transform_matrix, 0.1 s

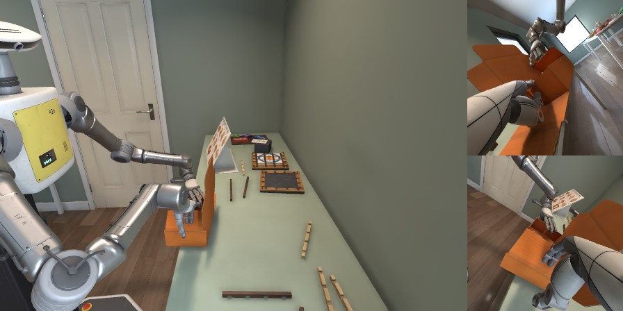R 522 -14 897, 0 0 -100, 22 97 0, 64, tips 12 10 134, 25 90 136, 6 90 135, -19 156 105. L 533 307 773, 21 -47 -86, -24 82 -51, 54, tips 29 -91 95, 26 -156 103, 4 -166 110, -20 -161 100. Base. Camera 651 -824 1524, 7 92 -39, 100 -8 -2
right matrix: -0.975 0.222 -0.001 0.522 0.222 0.975 -0.003 -0.014 0.000 -0.003 -1.000 0.897; gripper: 0.064; thumb: 0.012 0.010 0.134; index: 0.025 0.090 0.136; middle: 0.006 0.090 0.135; ring: -0.019 0.156 0.105
left matrix: -0.946 -0.242 0.214 0.533 -0.317 0.822 -0.472 0.307 -0.062 -0.515 -0.855 0.773; gripper: 0.054; thumb: 0.029 -0.091 0.095; index: 0.026 -0.156 0.103; middle: 0.004 -0.166 0.110; ring: -0.020 -0.161 0.100
base: 0.000 0.000 0.000

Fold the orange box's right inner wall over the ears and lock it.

right matrix: -0.976 0.217 -0.001 0.526 0.217 0.976 -0.007 0.008 -0.001 -0.007 -1.000 0.878; gripper: 0.066; index: 0.025 0.093 0.136; middle: 0.006 0.092 0.135; ring: -0.019 0.156 0.106
left matrix: -0.948 -0.238 0.210 0.531 -0.311 0.833 -0.458 0.307 -0.066 -0.499 -0.864 0.767; gripper: 0.053; thumb: 0.029 -0.091 0.097; index: 0.029 -0.155 0.104; middle: 0.004 -0.166 0.109; ring: -0.020 -0.157 0.103
